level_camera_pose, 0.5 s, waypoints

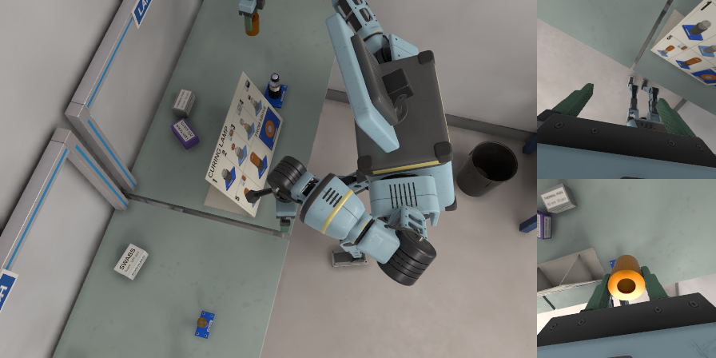R -61 1193 1122, 0 100 -1, 31 1 95, 51. L 39 1122 407, 0 100 0, -1 0 100, 110. Base. Camera 1521, 0 92 40, 100 0 0
R485798530500600499531501595051 L510780352500600500499500600110 B500500500

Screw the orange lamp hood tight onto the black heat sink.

R485798530500600499531501595043 B499500494
